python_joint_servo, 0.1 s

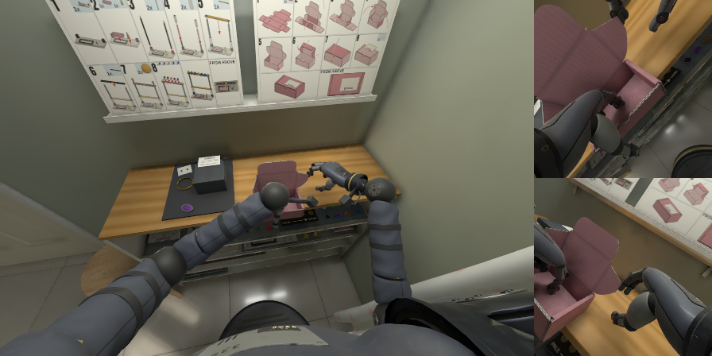R joints 1 14 16 117 52 -66 -27, 521 -250 918, 38 30 -87, 82 32 47, 41, tips 15 19 124, 23 75 125, 6 75 125, -10 40 66, -21 39 59. L joints 38 0 -64 96 12 -97 53, 446 -92 845, -15 8 -98, -96 22 17, 83, tips 15 2 124, 24 -95 125, 7 -97 125, -10 -40 66, -22 -39 60. Torso joints 713. Base. Head -9 49. Camera 125 -11 1421, 65 -10 -75, -15 -99 0
right.servo_j([0.023, 0.237, 0.281, 2.035, 0.914, -1.153, -0.471])
right.gripper.move(0.041)
right.move_thumb(0.015, 0.019, 0.124)
right.move_index(0.023, 0.075, 0.125)
right.move_middle(0.006, 0.075, 0.125)
right.move_ring(-0.010, 0.040, 0.066)
right.move_little(-0.021, 0.039, 0.059)
left.servo_j([0.670, 0.003, -1.115, 1.681, 0.211, -1.701, 0.921])
left.gripper.move(0.083)
left.move_thumb(0.015, 0.002, 0.124)
left.move_index(0.024, -0.095, 0.125)
left.move_middle(0.007, -0.097, 0.125)
left.move_ring(-0.010, -0.040, 0.066)
left.move_little(-0.022, -0.039, 0.060)
torso.move(0.713)
base.move(0.000, 0.000, 0.000)
head.move(-0.152, 0.852)

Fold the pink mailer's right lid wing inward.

right.servo_j([-0.030, 0.255, 0.245, 2.074, 0.906, -1.087, -0.439])
right.move_index(0.023, 0.074, 0.126)
left.servo_j([0.668, -0.003, -1.115, 1.653, 0.230, -1.707, 0.911])
left.gripper.move(0.082)
left.move_index(0.024, -0.094, 0.125)
left.move_middle(0.007, -0.098, 0.125)
left.move_little(-0.021, -0.039, 0.060)
head.move(-0.150, 0.850)
